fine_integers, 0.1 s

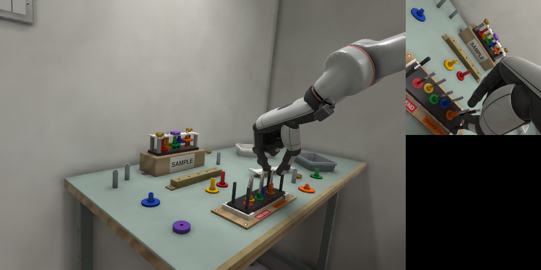R 490 231 892, 26 -17 -95, 73 68 8, 5, tips 21 47 176, 22 85 178, 9 62 108, -14 57 94, -30 56 85. Base. Camera -83 515 1065, 97 -16 -17, -15 -99 7
49012,23107,89173,11474,25844,-750,492,2093,4724,17625,2236,8495,17816,903,6197,10796,-1403,5704,9389,-3011,5578,8470,0,0,0

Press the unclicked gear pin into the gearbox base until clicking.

49025,23177,90819,11488,25857,-785,493,2095,4700,17653,2222,8510,17816,898,6115,10641,-1407,5705,9381,-3039,5596,8451,13,-6,-2
